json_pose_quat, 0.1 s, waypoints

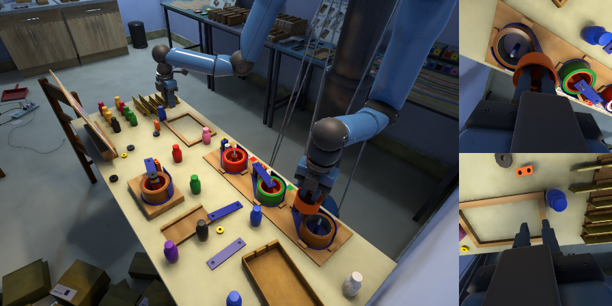R 400 -516 93, 0 0 -100, 5 -100 0, 25. L 367 230 123, 0 -1 -100, 30 -95 1, 20. Base. Camera 828 456 694, -47 -59 -66, -78 62 0
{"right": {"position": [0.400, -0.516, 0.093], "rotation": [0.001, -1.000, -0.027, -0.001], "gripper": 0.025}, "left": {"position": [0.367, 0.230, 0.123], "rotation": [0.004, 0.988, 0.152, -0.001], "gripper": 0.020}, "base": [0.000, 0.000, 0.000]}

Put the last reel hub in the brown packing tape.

{"right": {"rotation": [0.002, -1.000, -0.031, 0.002]}, "left": {"position": [0.365, 0.275, 0.119], "rotation": [0.000, 0.991, 0.133, 0.000], "gripper": 0.000}}
